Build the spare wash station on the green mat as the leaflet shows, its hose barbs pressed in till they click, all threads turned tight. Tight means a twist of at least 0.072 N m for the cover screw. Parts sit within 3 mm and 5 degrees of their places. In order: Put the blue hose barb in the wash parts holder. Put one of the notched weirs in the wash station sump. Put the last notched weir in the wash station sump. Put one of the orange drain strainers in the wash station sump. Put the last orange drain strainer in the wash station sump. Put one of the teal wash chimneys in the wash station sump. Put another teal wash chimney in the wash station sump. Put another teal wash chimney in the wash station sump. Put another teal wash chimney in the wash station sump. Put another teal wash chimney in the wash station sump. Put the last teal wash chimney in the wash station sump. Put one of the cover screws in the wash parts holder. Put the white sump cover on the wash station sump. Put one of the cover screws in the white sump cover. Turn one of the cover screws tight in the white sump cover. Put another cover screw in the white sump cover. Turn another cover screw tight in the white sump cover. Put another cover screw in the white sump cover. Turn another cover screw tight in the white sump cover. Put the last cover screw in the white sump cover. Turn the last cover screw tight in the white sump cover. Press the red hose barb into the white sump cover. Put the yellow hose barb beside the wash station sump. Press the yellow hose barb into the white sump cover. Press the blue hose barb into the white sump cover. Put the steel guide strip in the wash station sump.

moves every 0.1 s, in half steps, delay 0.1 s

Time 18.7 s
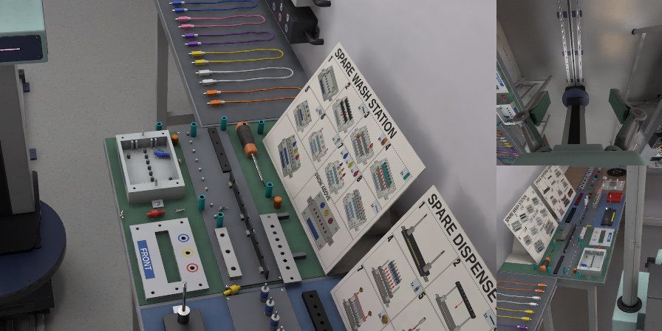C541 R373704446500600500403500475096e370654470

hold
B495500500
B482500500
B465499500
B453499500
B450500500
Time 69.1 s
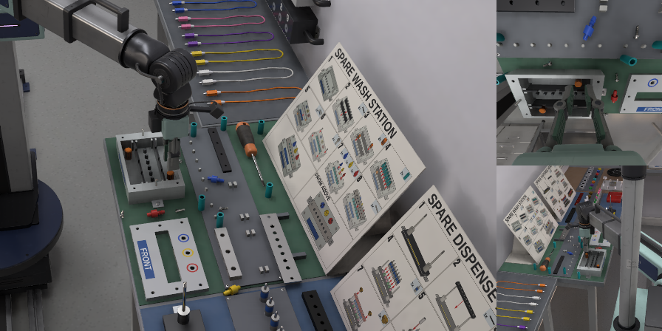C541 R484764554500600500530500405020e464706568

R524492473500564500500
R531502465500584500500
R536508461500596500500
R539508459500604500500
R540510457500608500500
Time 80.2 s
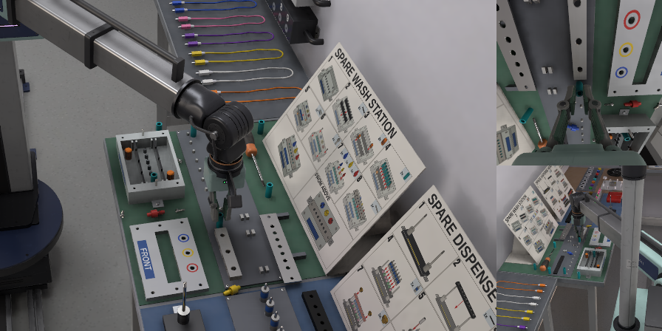C541 R512771523500600500404500474012e492712538

hold
R500490500
R498476501
R497456503
R492442506
R478444518
R461454534
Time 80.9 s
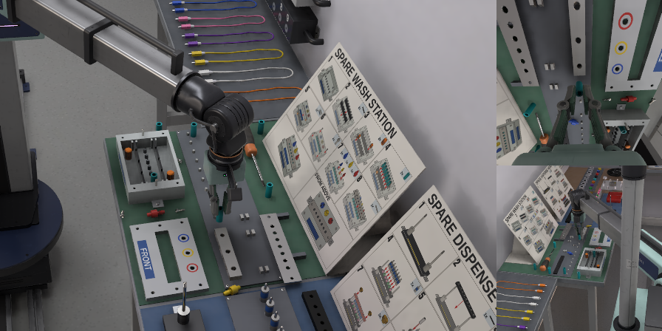C541 R511765523500600500404500474012e492707538

R431466558
R408474577
R386476591
R377478599
R381482595
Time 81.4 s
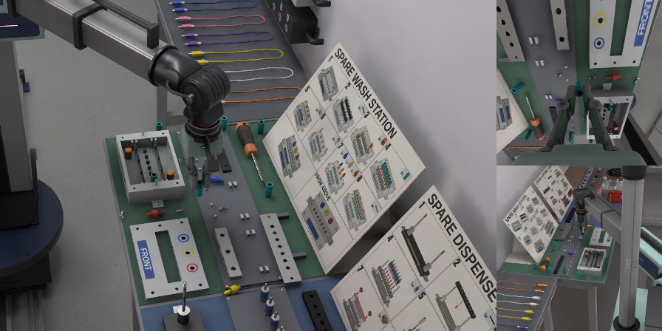C541 R498758535500600500404500474012e478701550

R394492588
R413518570
R431546555
R456562535
R477562519
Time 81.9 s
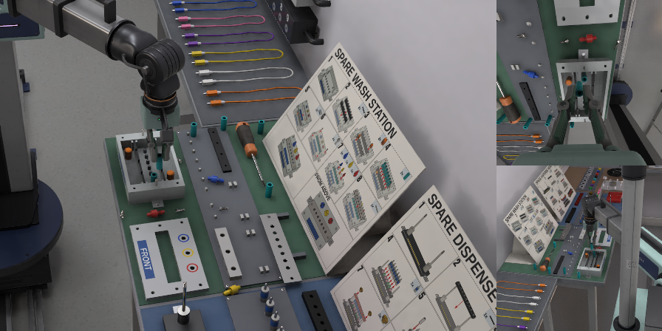C541 R477758551500600500404500474012e457701566

R492544506
R498522501
R500508500
hold
hold
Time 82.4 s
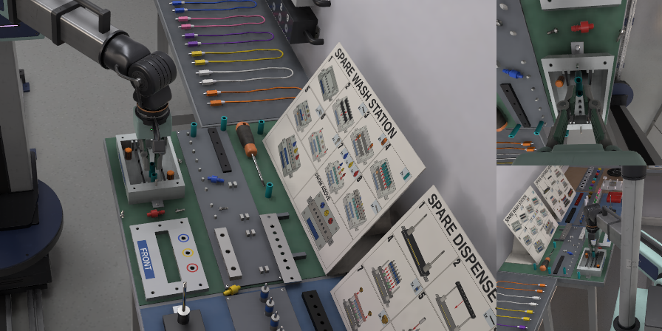C541 R474767553500600500404500474012e454708568

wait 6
R502504499
R502508499
R502512499
R500514500
R500512500
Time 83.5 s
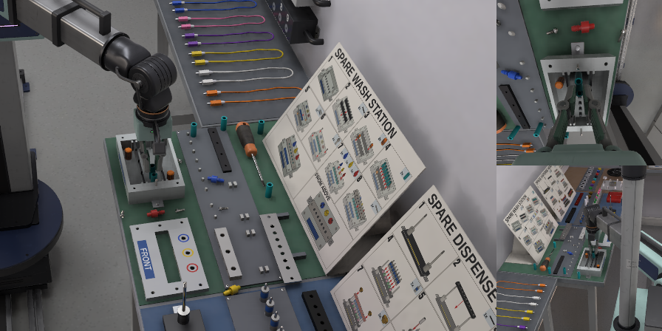C541 R474768553500600500404500474012e454709568

R500512500
R500510500
hold
hold
hold
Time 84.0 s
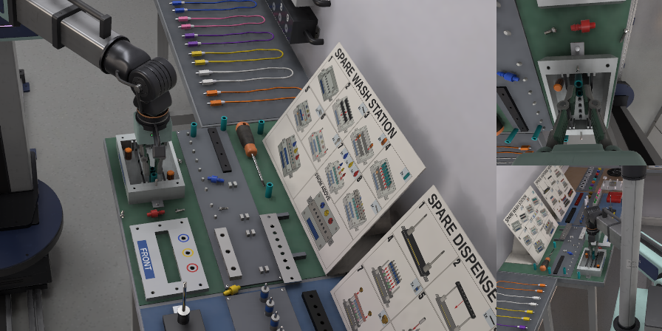C541 R474770553500600500404500474012e454711568

R500502500500500500510
R500500500500500500505
hold
R500500500
R500498500
R500490500
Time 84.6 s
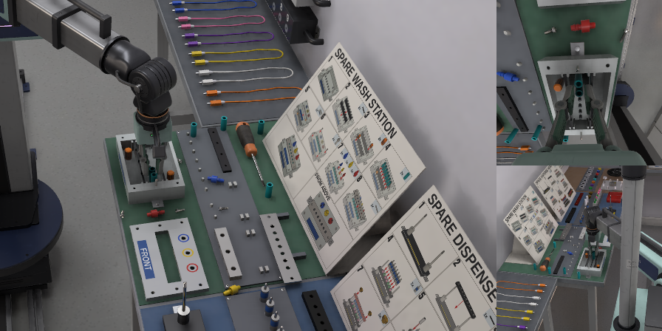C541 R474770553500600500404500474018e454711568

R500478500
R500462500
R500450503
R501450517
R500460536500500500506
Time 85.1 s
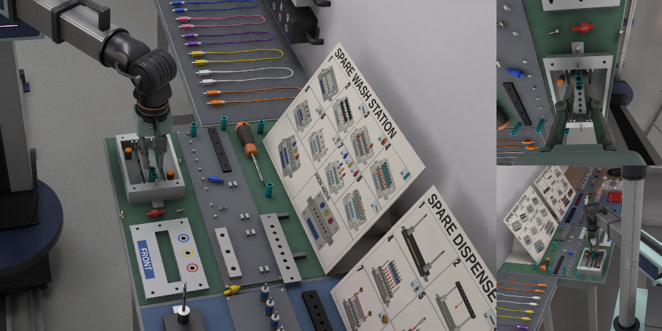C541 R474764553500600500404500474018e454707568

R500480564
R499500588
R500514615
R501522635
R501524645
